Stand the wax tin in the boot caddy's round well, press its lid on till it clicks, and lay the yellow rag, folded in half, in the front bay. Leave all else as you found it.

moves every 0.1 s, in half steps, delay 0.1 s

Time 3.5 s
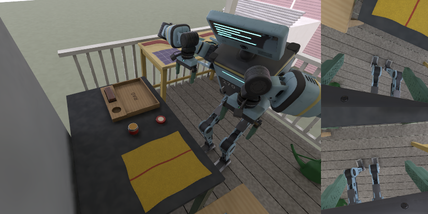C542 R538626453500600500441500581110e514586524 L577620355500600500440500580110e649583337

hold
B504500498
B513500494
B527500489
B540500484
B549500479
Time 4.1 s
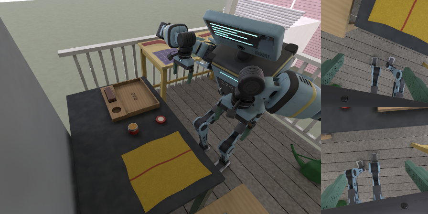C542 R532626451499600500443500582110e510586523 L568620352500600500442500581110e642583333

B556500476
B560499475
B562499474
B560499474
B554499477
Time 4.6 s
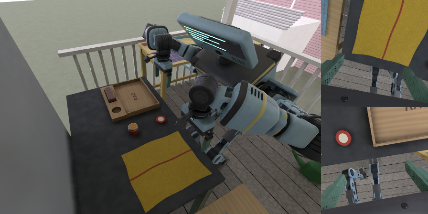C542 R507626444499600500450500587110e490586518 L534620342500600500449500586110e604583317

B545500481
B535500485
B524500489
B511500495
hold
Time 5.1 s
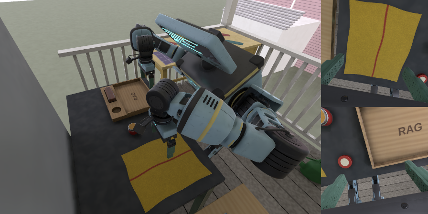C542 R485626440500600500456500590110e474586515 L506621337501600500455500589110e574583307

hold
hold
hold
hold
hold
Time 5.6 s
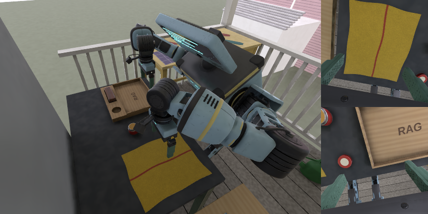C542 R485626440500600500456500590110e474586515 L506620337500600500455500589110e574583307

hold
R494508485500500500475
R488520466
R483530446
R480538433
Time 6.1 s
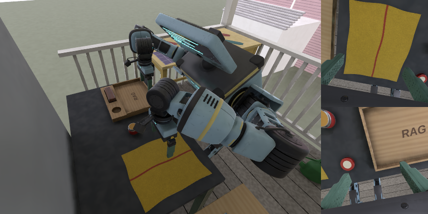C542 R484628437500600500456500590092e473586512 L506620337500600500455500589110e574583306

R476542425
R474544422e486514429
R474546422e489514429
R475546420e493514428
R475546420
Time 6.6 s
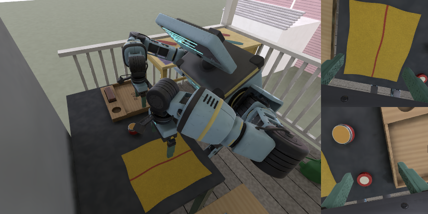C542 R477641415500600501456499590085e468590493 L506620337500600500455500589110e574583306

R474544422
R474542426
R478540433
R484534450
R491524469
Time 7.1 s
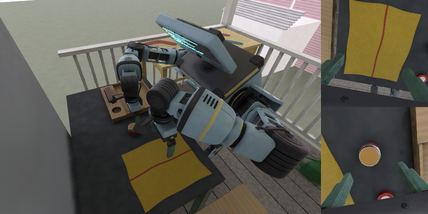C542 R471653395500600501456499590085e469596473 L505620337500600500455500589110e574583306

R494512485498500500500
hold
hold
hold
R492514502
R484528504500500500489
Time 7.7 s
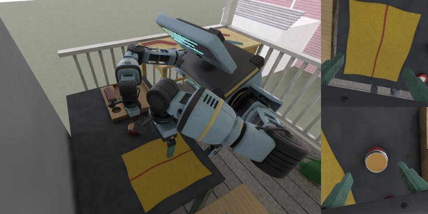C542 R470655392500600500456500590085e469598469 L506620337500600500455500589110e574583306

R488540503
R496544501
R500542502
R500532500
R500518500
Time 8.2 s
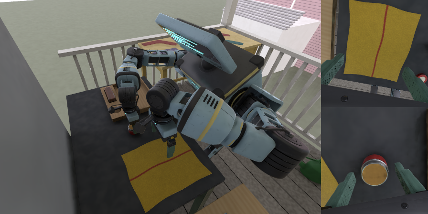C542 R468665393500600500456500590074e468604469 L506620337500600500455500589110e574583306

hold
hold
R500498500500500500460
R500498500500500500460
R500500500500500500460
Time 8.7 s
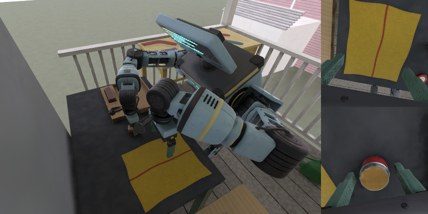C542 R468668393500600500456500590067e468605469 L506620337500600500455500589110e574583306

R500500500500500500460
R500500500500500500490
R500500500500500500490
R500496500500500500490
R500478500e502484500
R500458500e504474501
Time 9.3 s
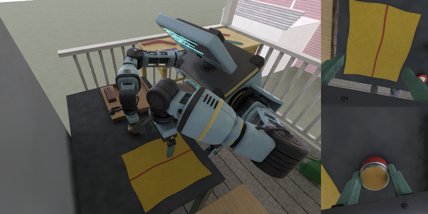C542 R468667393500600500456500590049e468605469 L506620337500600500455500589110e574583306

R500444500e505472503
R500442500e506470499
R500464500
hold
R500500500
